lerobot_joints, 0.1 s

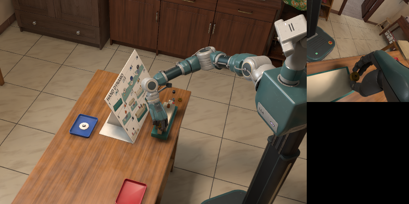R joints 9 63 -21 85 100 -81 -98, 389 -359 90, 0 -2 -100, -12 99 -2, 21, tips 15 30 125, 24 66 126, 6 65 125, -10 43 55, -22 42 51. Torso joints 803. Base. Camera 969 752 1481, -31 -64 -70, -92 38 6
{"j1.pos": 8.9, "j2.pos": 62.7, "j3.pos": -21.2, "j4.pos": 85.2, "j5.pos": 99.5, "j6.pos": -81.2, "j7.pos": -98.1, "grip.pos": 22, "thumb_x.pos": 15.5, "thumb_y.pos": 29.5, "thumb_z.pos": 124.8, "index_x.pos": 24.4, "index_y.pos": 65.8, "index_z.pos": 125.9, "middle_x.pos": 5.8, "middle_y.pos": 64.6, "middle_z.pos": 125.2, "ring_x.pos": -10.1, "ring_y.pos": 43.1, "ring_z.pos": 55.5, "little_x.pos": -22.0, "little_y.pos": 42.4, "little_z.pos": 51.0, "t1.pos": 803.1, "forward.pos": 0.0, "left.pos": 0.0, "turn_left.pos": 0.0}

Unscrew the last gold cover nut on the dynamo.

{"j1.pos": -7.7, "j2.pos": 68.0, "j3.pos": -11.7, "j4.pos": 93.5, "j5.pos": 102.6, "j6.pos": -59.4, "j7.pos": -76.7, "grip.pos": 25, "thumb_x.pos": 15.6, "thumb_y.pos": 28.2, "thumb_z.pos": 124.8, "index_x.pos": 24.4, "index_y.pos": 66.9, "index_z.pos": 125.9, "middle_x.pos": 5.8, "middle_y.pos": 67.6, "middle_z.pos": 125.2, "ring_x.pos": -10.2, "ring_y.pos": 43.4, "ring_z.pos": 55.3, "little_x.pos": -21.5, "little_y.pos": 42.0, "little_z.pos": 51.3, "t1.pos": 803.1, "forward.pos": -0.1, "left.pos": 0.0, "turn_left.pos": 0.0}
